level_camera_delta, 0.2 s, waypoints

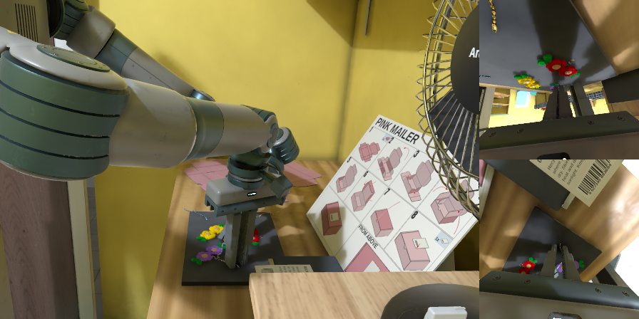R 12 393 639, -6 99 11, -87 1 -50, 14. L -7 382 695, -45 58 -68, 83 0 -55, 2. Base. Camera 416, 1 30 96, 100 -5 0

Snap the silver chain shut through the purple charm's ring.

R500502500499499501500 L500502500500500500499 B500500500
